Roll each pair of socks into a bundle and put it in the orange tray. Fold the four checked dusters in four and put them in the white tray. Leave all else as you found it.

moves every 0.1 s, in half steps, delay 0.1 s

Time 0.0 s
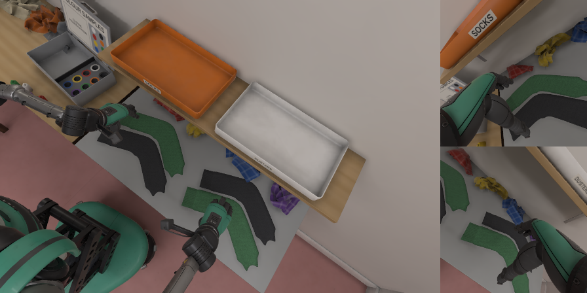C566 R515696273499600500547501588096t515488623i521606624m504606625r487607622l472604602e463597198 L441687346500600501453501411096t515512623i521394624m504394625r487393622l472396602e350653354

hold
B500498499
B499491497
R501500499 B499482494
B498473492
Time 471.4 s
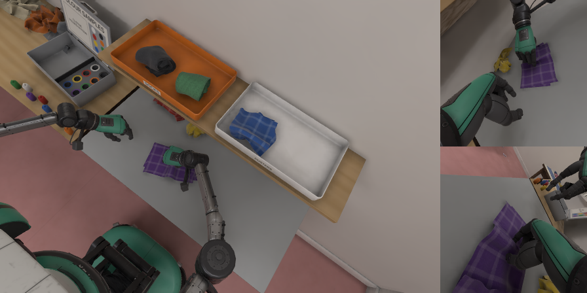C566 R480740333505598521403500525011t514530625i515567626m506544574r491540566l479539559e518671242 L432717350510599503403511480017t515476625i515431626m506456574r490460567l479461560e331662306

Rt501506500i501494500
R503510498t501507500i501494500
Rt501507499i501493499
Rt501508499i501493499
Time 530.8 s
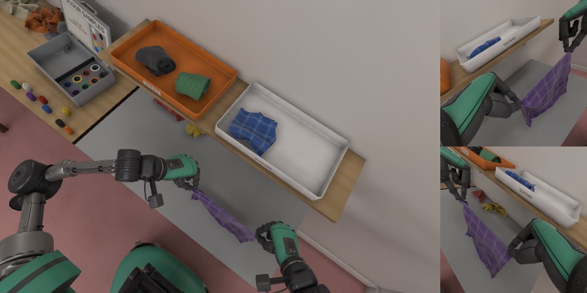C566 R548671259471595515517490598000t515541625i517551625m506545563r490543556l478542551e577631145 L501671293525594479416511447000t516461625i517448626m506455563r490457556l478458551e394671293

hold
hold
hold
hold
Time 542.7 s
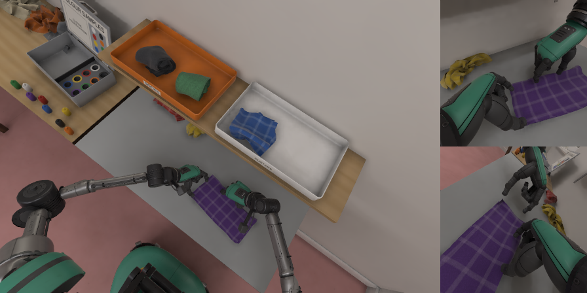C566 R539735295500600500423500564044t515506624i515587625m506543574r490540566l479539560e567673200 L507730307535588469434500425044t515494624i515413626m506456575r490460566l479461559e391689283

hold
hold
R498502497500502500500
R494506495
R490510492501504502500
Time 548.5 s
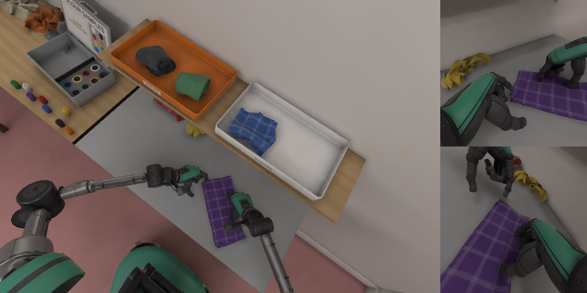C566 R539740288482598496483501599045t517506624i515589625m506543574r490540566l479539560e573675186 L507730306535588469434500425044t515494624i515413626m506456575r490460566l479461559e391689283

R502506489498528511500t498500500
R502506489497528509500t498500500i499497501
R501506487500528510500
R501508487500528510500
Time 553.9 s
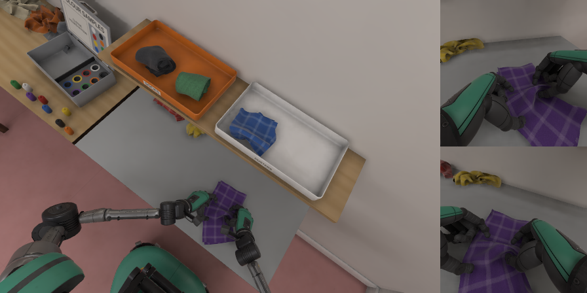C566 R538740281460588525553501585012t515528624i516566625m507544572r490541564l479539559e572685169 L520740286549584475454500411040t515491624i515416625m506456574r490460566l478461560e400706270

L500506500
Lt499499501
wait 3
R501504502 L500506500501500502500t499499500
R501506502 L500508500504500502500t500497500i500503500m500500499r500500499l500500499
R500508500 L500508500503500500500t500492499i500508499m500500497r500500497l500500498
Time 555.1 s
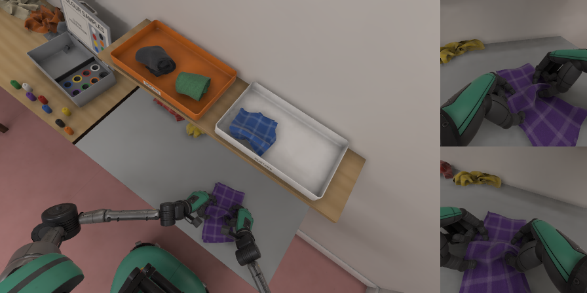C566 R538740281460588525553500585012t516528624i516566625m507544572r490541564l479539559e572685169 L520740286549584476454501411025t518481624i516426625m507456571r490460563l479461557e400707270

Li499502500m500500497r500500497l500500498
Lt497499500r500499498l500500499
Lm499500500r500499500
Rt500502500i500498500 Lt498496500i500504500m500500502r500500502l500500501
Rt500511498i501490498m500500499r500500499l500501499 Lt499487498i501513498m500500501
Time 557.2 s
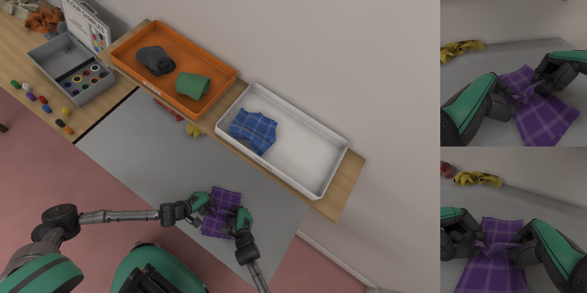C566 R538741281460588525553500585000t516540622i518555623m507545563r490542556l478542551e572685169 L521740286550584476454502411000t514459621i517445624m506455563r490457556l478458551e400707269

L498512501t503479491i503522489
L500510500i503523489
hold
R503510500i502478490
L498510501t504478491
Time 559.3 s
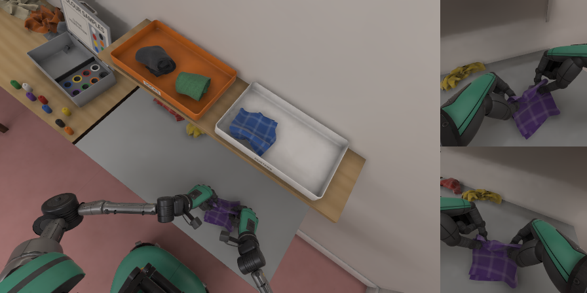C566 R538720279467589531550489586000t515539623i517554625m507545563r490543556l478542551e576678164 L521720288546587481444511418000t514460623i516445625m506455563r490457555l478458551e401701277

R500450493508498494500 L502450503512512499500e502478523
R500450493507498493500 L502450503510510498500e504480519
R498450494507498493500 L504452502510510498500
R498458494508498494500 L503458500510510498500
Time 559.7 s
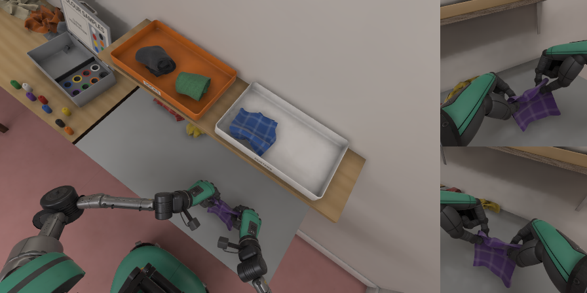C566 R538709278471589536549481585000t515539623i517554625m507545563r490543556l478542551e577674162 L522709288545588485438519424000t514460623i516445625m506455563r490457555l478458551e402697281

R499470496 L501468502507508500500
R500484497503500498500 L501484502
hold
L500500500
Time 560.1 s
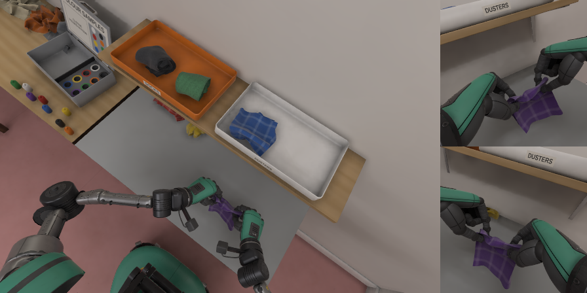C566 R538702277474588539547476585000t515539623i517554625m507545563r490543556l478542551e578672161 L522702289545588487434523429000t514460623i516445625m506455563r490457555l478458551e403694284

hold
hold
hold
hold
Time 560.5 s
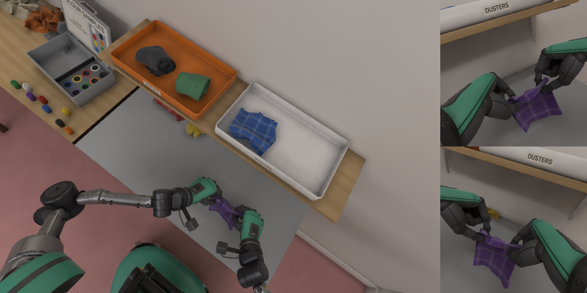C566 R538702277474588540547476585000t515539623i517554625m507545563r490543556l478542551e578672161 L522702289545588487434523429000t514460623i516445625m506455563r490457555l478458551e403694284

hold
hold
L500500500502500499500
hold
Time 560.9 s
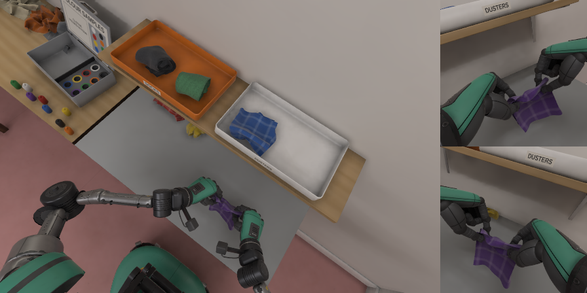C566 R538702277474588540547476585000t515539623i517554625m507545563r490543556l478542551e578672161 L522702289545588487434523429000t514460623i516445625m506455563r490457555l478458551e403694284

hold
hold
hold
hold
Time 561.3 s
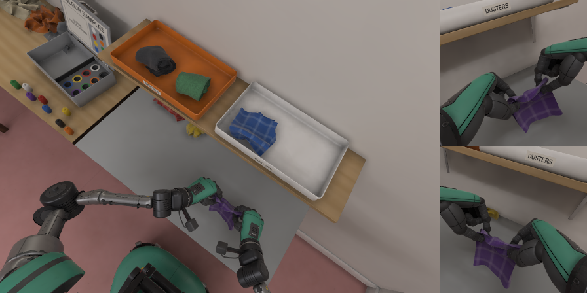C566 R538702277474588540547476585000t515539623i517554625m507545563r490543556l478542551e578672161 L522702289545588488434524429000t514460623i516445625m506455563r490457555l478458551e403694284

hold
hold
hold
hold
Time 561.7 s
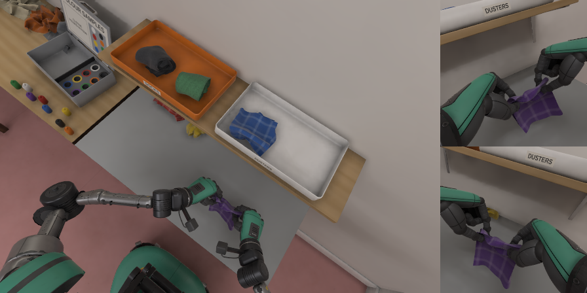C566 R538702277474588540547476585000t515539623i517554625m507545563r490543556l478542551e578672161 L522702289545588488434524429000t514460623i516445625m506455563r490457555l478458551e403694284

hold
hold
hold
R502478499500500497500 L502478499502500499500
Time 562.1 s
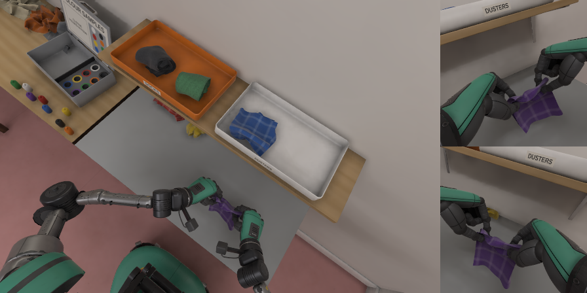C566 R538702277474588540547476585000t515539623i517554625m507545563r490543556l478542551e578672161 L522702289545588488434524429000t514460623i516445625m506455563r490457555l478458551e403694284

R503456498504500495500 L503456498506500498500
R508436497505500494500 L507438495508500497500
R509424496507498493500 L508426494509502496500
R509420496507498493500 L509420496511502495500
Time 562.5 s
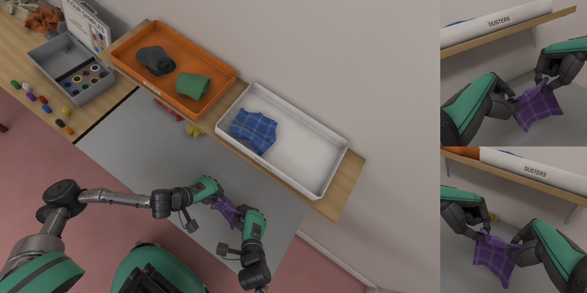C566 R539696277476588541547474584000t515539623i517554625m507545563r490543556l478542551e578670161 L523696289546588490434526430000t514460623i516445625m506455563r490457555l478458551e406693286

R509420496507500493500e507470500 L509420496511500495500
R508420497507500493500e507466503 L509420496511500495500
R508420497507498493500 L509420496509502496500
R509420496509498492500 L509420496509502496500e535466522
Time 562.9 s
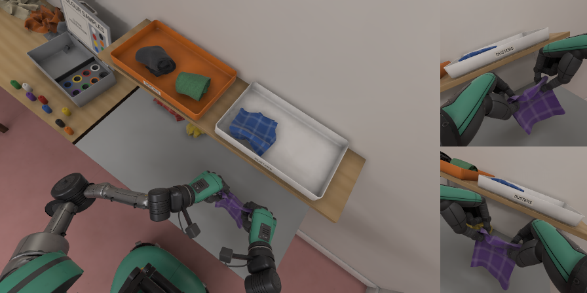C566 R541676276481587546544465583000t515539623i517554625m507545563r490543556l478542551e580663161 L525677288550587497435536433000t514460623i516445625m506455563r490457555l478458551e414688290

R512420496509500492500 L509420496511500495500e536464521
R512420496507500493500 L512420496511500495500e540464519
R512420496505500494500 L515420497508500494500
R512420496507500493500 L513422498508500494500
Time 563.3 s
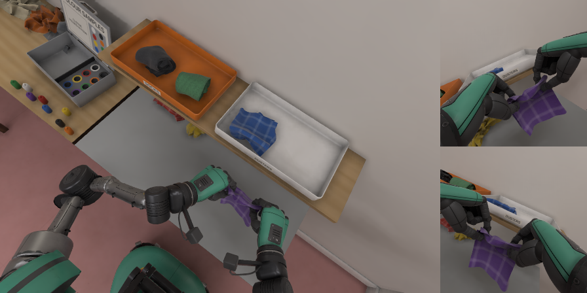C566 R544659276486585551541458581000t515539623i517554625m507545563r490543556l478542551e581658161 L528659287553585504436543436000t514460623i516445625m506455563r490457555l478458551e422681294

R513420498507500493500 L513422498509500496500
R513420498507500493500 L515420497509500496500
R515420497507500493500 L515420497509500496500
R515422497507500493500e500468510 L515422497508500494500
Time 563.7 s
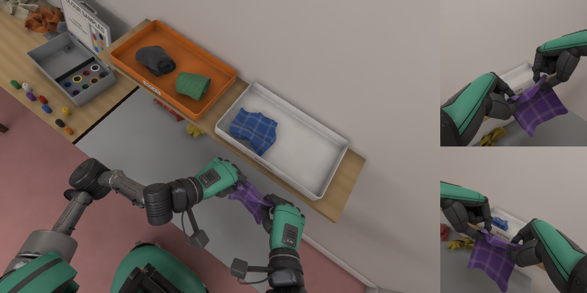C566 R546644276490583555539453579000t515539623i517554625m507545563r490543556l478542551e581653164 L531644287555583508437548439000t514460623i516445625m506455563r490457555l478458551e432672296

R515422497508500494500 L515422497508500494500
R518428502508500494500 L518428502509500496500
R525438512505500494500 L525438512509500496500
R537456528505500494500 L537456528507500495500
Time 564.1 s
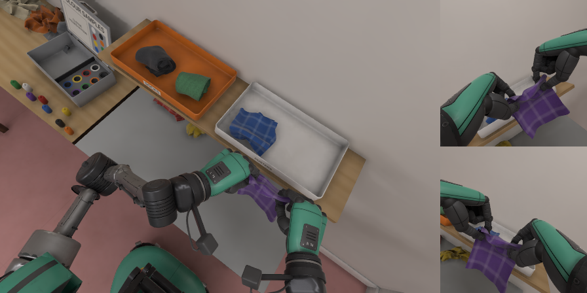C566 R551625275495580559536446576000t515539623i517554625m507545563r490543556l478542551e581647167 L535625287558580514439555443000t514460623i516445625m506455563r490457555l478458551e440661297

R546472541505502497500 L546474541504500495500t503488496i503514495
R553484551505502497500t501512496i501489496 L554484550505500497500t503485494i503517493e518484495
R557488553505500497500 L557488553505498497500t503482493i503519492e518482495
R557490553505500497500t502515495i502487494 L555490554504498495500t503480492i503522490
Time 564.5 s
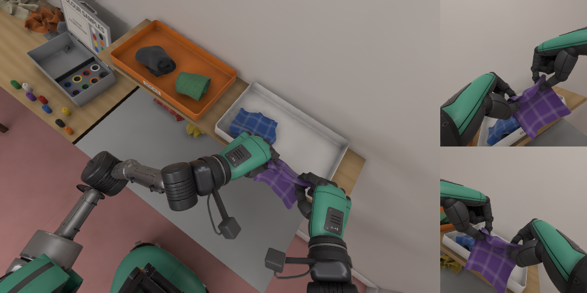C566 R560618284498579562534443574000t515539623i517554625m507545563r490543556l478542551e581645173 L545618295560578517440558445000t514460624i517445625m506455563r490457555l478458551e445656295

R555492554506502498500t502518493i503484493 L556492556504500495500t504477490i504524488
R554494557508502497500t503520491i504481491 L554496557504500495500t503475488i503527486
R553502558t503523490i504478489 L553502558504498495500
R550508558505502497500t504525489i505476488e490498534 L551510559505498497500
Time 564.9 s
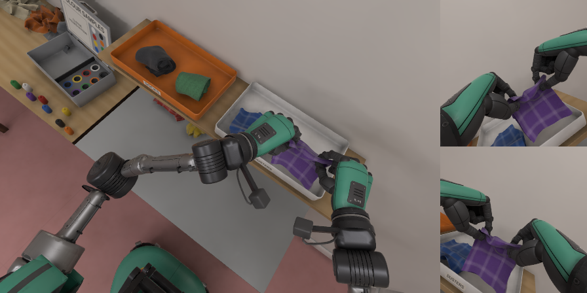C566 R571616294499577564534440572000t515540623i517555625m507545563r490543556l478542551e579646180 L556616305562576519442561446000t515460624i517445625m506455563r490457555l478458551e451653293

R550514558505502497500e490496534 L551516559505500497500
R548516559505500497500 L549520561505500494500t504475488
R548518562506500498500t504525488 L548520562
R548518562506500498500 L548518562504500495500
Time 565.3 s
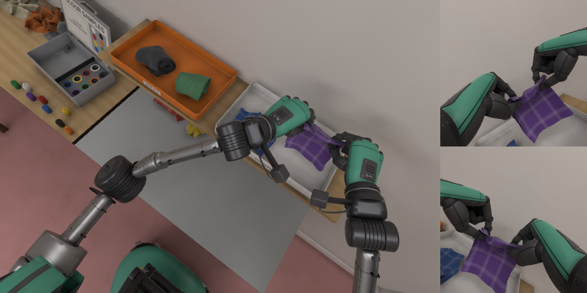C566 R584619309501575566532437571000t515540623i516555625m507545563r490543556l478542551e577645189 L568619320563574522443564448000t515460623i517445625m506455563r490457555l478458551e457651290

R547518557505502497500 L548520559504500495500
R539514549505502497500 L540516550504500495500
R531510537 L532512539
R516504520i505475487 L518506522
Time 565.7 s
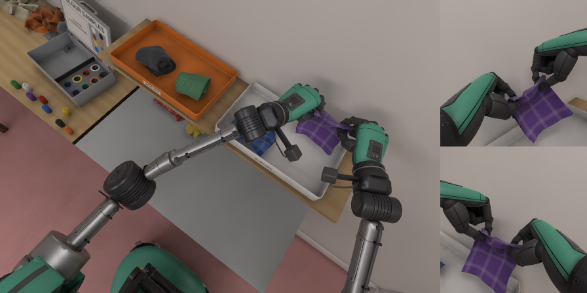C566 R594623321502573569532434568000t515540623i516555625m507545563r490543556l478542551e572645199 L579623332565572523445566449000t515460623i517445625m506455563r490457555l478458551e464647285

hold
Rt502518493i503482492 Lt503478490i504524488
Rt502510496i502489496 Lt502486494i502516493
R500500500 Lt502489496i502513495
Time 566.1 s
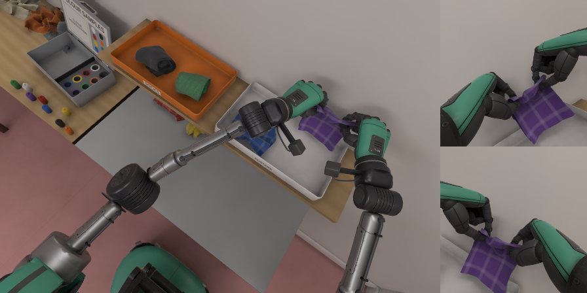C566 R597623324503572569531434568000t515540623i516555625m507545563r490543556l478542551e570644202 L581623335566571524445567450000t514460623i517445625m506455563r490457555l478458551e466645283

hold
hold
hold
hold
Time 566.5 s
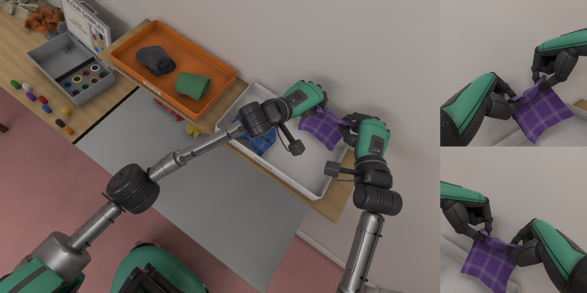C566 R597623324503572569532434568000t515539623i517555625m507545563r490543556l478542551e570644202 L581623335566571524446567450000t515460624i517445625m506455563r490457555l478458551e466645283

hold
hold
hold
hold
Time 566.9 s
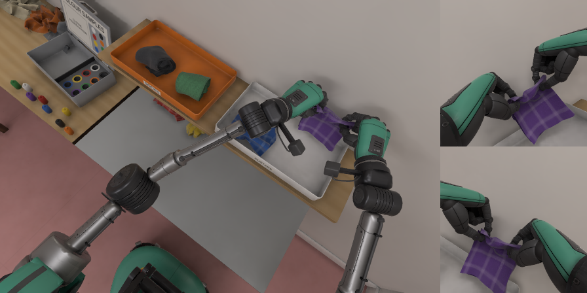C566 R597623324503572569532434568000t515539623i517555625m507545563r490543556l478542551e570644202 L581623335566571524446567450000t515460624i517445625m506455563r490457555l478458551e466645283

hold
R498506501508500497500 L498506501505500494500
R500516503517500493500 L498516504511498488500
R501526504523500491500t501513496i501488496 L497526507516498481500t502487496i501514495
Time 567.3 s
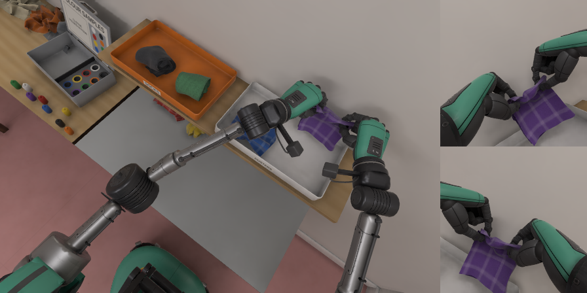C566 R597624324504569572531430565000t515539623i517555625m507545563r490543556l478542551e571646201 L581624336568569526448570451000t515460624i517445625m506455563r490457555l478458551e465646284

R500528503526500489500t501511496i501489496 L498528504520500479500t502489496i501513495
R493528497523498491500 L494528499516500481500t502487495i502514494e477554509
R489524491517498493500t502513495i502488495 L490522492512500486500t502488496i502513495
R486516483511500495500t502512496i502489496 L485516481509500492500
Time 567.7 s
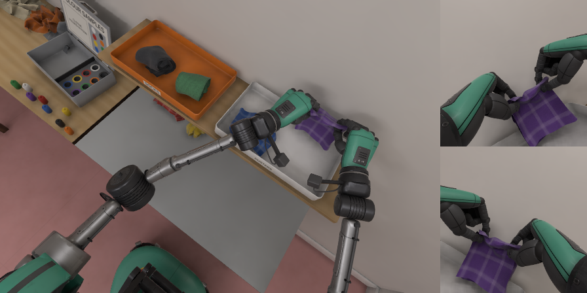C566 R597629325508557582526419553000t515539624i516554625m507545563r490543556l478542551e573656197 L581629337576556533457581459000t514460624i516445625m506455563r490457555l478458551e461659287

R484516477 L482516478
R481512477 L483510475
R483512475498500501500 L483510475497500502500
R483512475496500501500 L483510475496500505500
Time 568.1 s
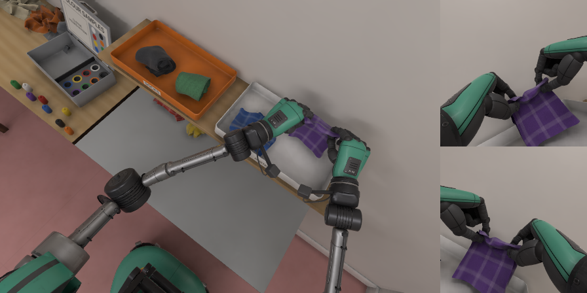C566 R593633320509553584524416549000t515539624i517554625m507545563r490543556l478542551e574663192 L577633332578552535460584462000t514460624i516445626m506455563r490457555l478458551e457667287

R481510477494502502500 L483510475496498505500
R484508480494502502500e507504483 L485508479498498504500
R489506484 L487506485
R494502492 L494502492500500503500
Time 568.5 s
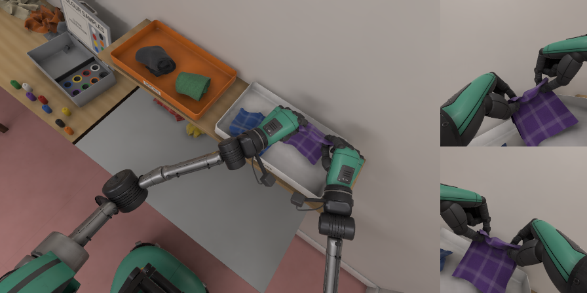C566 R589635315510556582525418552000t515539624i517554625m507545563r490543556l478542551e575666188 L573635327575556535458582460000t514460624i516445626m506455563r490457555l478458551e454671288

hold
R499498498
L499500498
hold
hold
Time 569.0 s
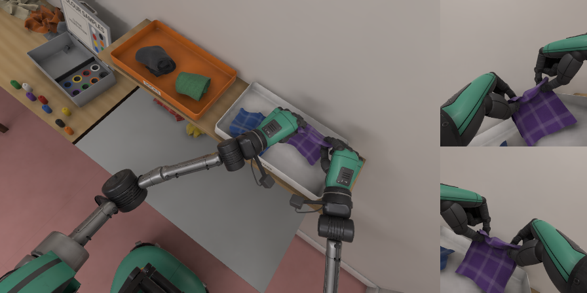C566 R589635315510556582525419552000t515539624i517554625m507545563r490543556l478542551e576666186 L573635326575556535457581460000t514460624i516445626m506455563r490457555l478458551e454672288

hold
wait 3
R503496505498500501500 L503496505
R509492513 L508492511
R513490518500498500500 L513490518499502498500
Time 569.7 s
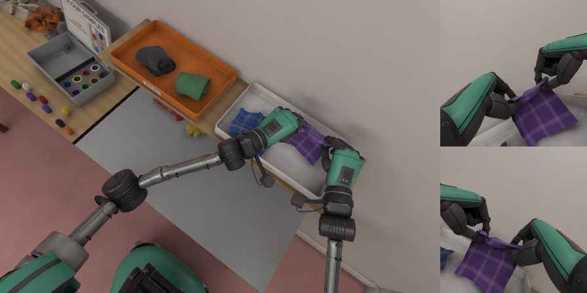C566 R589635315509556582526419553000t515539624i517554625m507545563r490543556l478542551e576665187 L573635327575556535457581460000t514460624i516445626m506455563r490457555l478458551e454671288

R515490521500498500500 L515490521
R518490522 L516490523498502501500
R516492523498498501500 L516492523498502501500
R516496523 L516496523
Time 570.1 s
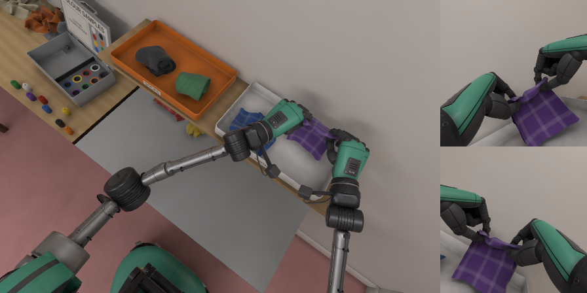C566 R593633320508557582525419554000t515539624i517554625m507545563r490543556l478542551e575661191 L577633332575557533457581460000t514460624i516445626m506455563r490457555l478458551e457666288

R516498523 L516500523498500501500
R516504523498502501500 L516504523
R514506520 L513506518
R505510507 L505512507
